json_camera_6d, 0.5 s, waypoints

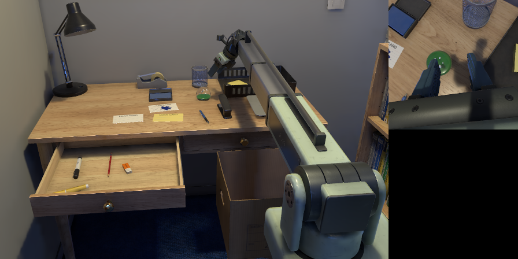R 94 -264 1794, -46 51 72, 65 -36 67, 47. Camera 1479, -1 -89 -46
{"arm": {"position": [0.094, -0.264, 1.794], "rotation": [-0.602, -0.780, 0.170, 0.652, -0.358, 0.668], "gripper": 0.047}}

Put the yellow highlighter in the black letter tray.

{"arm": {"position": [-0.038, -0.194, 1.649], "rotation": [-0.721, -0.692, -0.011, 0.399, -0.428, 0.811], "gripper": 0.044}}
